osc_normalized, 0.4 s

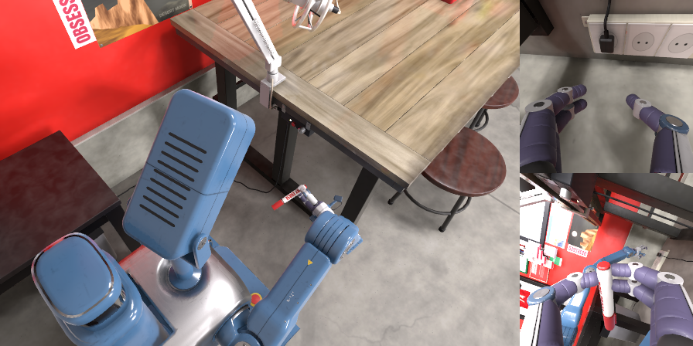R 542 27 518, 9 99 10, 38 6 -92, 11, tips 0 -16 129, 12 12 129, -12 12 129. L 566 738 207, 16 66 -74, -99 11 -12, 56, tips 0 37 145, 12 -36 147, -12 -36 147. Camera -26 -311 1491, 43 40 -81, 71 -70 3

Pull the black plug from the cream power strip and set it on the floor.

[0.004, 0.000, -0.235, 0.000, 0.000, 0.000, 1.00, 0.000, 0.000, -0.012, 0.000, 0.007, 0.008, 0.000, 0.000, 0.000, -0.002, -0.004, -0.233, 0.000, 0.000, 0.000, 0.11, 0.000, 0.000, 0.000, 0.000, 0.000, 0.000, 0.000, 0.000, 0.000]
